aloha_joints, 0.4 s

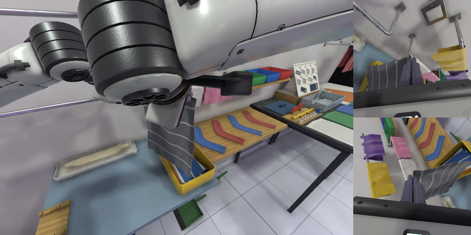R joints 134 8 -97 111 74 -100 32, 486 -28 439, 85 -22 -48, -41 29 -86, 2. L joints 97 40 -69 115 48 -84 -40, 596 129 433, 88 -11 -46, 41 -30 86, 2. Torso joints 383. Base. Head 0 32. Camera 160 0 574, 85 0 -53, 0 -100 0
[1.691, 0.705, -1.213, 2.014, 0.840, -1.468, -0.700, 0.02, 2.336, 0.143, -1.696, 1.931, 1.296, -1.739, 0.552, 0.02, 0.383, 0.000, 0.000, 0.000, -0.001, 0.557]

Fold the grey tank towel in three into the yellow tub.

[1.662, 0.604, -1.221, 1.792, 0.879, -1.244, -0.897, 0.00, 2.376, 0.107, -1.802, 1.826, 1.361, -1.746, 0.596, 0.01, 0.383, 0.000, 0.000, 0.000, -0.001, 0.557]
